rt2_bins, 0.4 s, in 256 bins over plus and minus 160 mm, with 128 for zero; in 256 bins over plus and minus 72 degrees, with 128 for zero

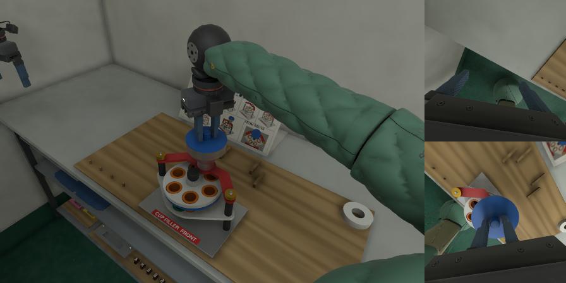R 666 -277 251, 0 0 -100, 72 -70 0, 29. L 714 404 237, 0 0 -100, 0 -100 0, 110. Base. Camera 167 -450 647, 75 24 -62, 33 -94 4

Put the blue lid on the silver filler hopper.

0 128 127 146 128 128 128 168 128 128 128 128 128 128 0 128 128 128
